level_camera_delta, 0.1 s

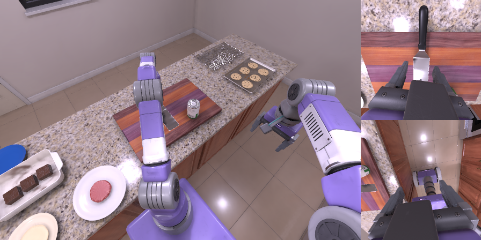R 311 495 266, 0 100 0, 64 0 -76, 94. L -167 673 682, -5 100 7, 90 1 44, 65. Camera 839, 0 82 57, 100 0 0

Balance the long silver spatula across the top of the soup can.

L486533517502485500500
